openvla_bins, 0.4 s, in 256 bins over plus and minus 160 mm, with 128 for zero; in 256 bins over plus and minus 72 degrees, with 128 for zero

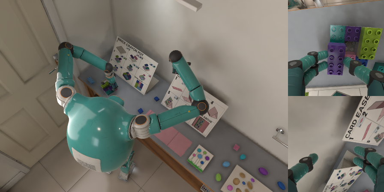R 220 -201 1432, 20 5 98, -20 98 -1, 67, tips 0 -43 145, 12 41 146, -12 41 147. L -249 -76 1746, 1 51 86, -64 -66 40, 27, tips 0 22 145, 12 -22 146, -12 -22 146. Base. Camera 2281, 2 -52 -85

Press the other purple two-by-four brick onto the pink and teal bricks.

128 128 128 128 128 128 136 128 128 128 128 128 128 128 128 128 128 133 136 128 128 128 25 128 128 128 128 128 128 128 128 128 128 128 128
